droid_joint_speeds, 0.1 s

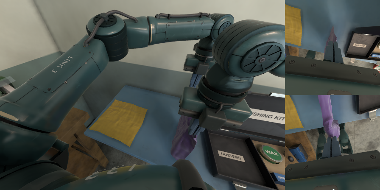R joints 108 26 -83 124 112 -93 98, 291 -51 278, 0 0 -100, 2 -100 0, 2. L joints 109 -2 -99 60 112 -92 61, 508 -49 275, -1 0 -100, 2 -100 0, 2. Torso joints 435. Base. Head 20 41. Camera 108 29 531, 71 26 -66, 35 -94 0

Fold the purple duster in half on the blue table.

[-0.08, -0.17, -0.10, -0.06, -0.14, 0.08, 0.06, 1.00, -0.05, 0.17, -0.03, 0.20, -0.05, 0.08, 0.01, 1.00, -0.001, 0.000, 0.000, 0.00, 0.00, 0.00]
